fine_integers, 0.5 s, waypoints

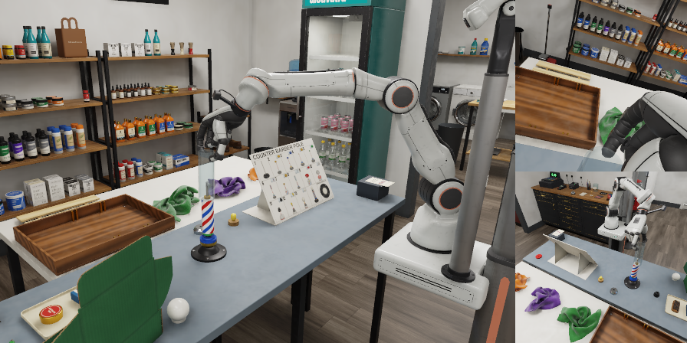R 655 467 343, 9 28 -96, 97 -24 2, 30, tips 23 31 160, 23 101 160, 9 64 89, -14 61 80, -31 59 72. Base. Camera -285 1297 714, 62 -72 -32, -75 -66 1
65532,46658,34316,-23236,-18158,-3664,2992,2307,3110,15975,2265,10111,16035,917,6352,8916,-1396,6120,7959,-3099,5939,7217,0,0,0

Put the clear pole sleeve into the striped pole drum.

65479,46709,33606,-23240,-18163,-3672,1417,2378,3810,15809,2340,9486,15896,919,6291,8947,-1424,6085,7930,-3036,5937,7207,-21,8,4
